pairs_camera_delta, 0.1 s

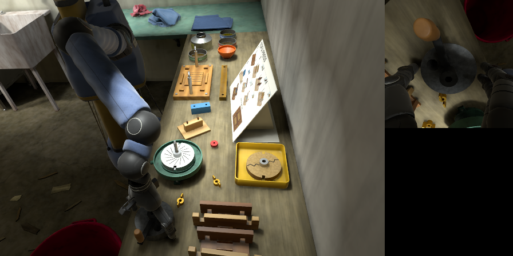R -124 286 839, 9 74 67, -74 -40 54, 141, tips 0 -82 176, 15 81 178, -15 82 178. Base. Camera 796, -9 -74 -67

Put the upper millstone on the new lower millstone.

position x=+1 y=+3 z=+2 rotation rx=-0.1 ry=+0.0 rz=+0.0 grip=-25 thumb thumb_x=+0 thumb_y=+13 thumb_z=+0 index index_x=+0 index_y=-13 index_z=+0 middle middle_x=+0 middle_y=-13 middle_z=+0 | base forward=+0 left=+0 turn_left=+0.0
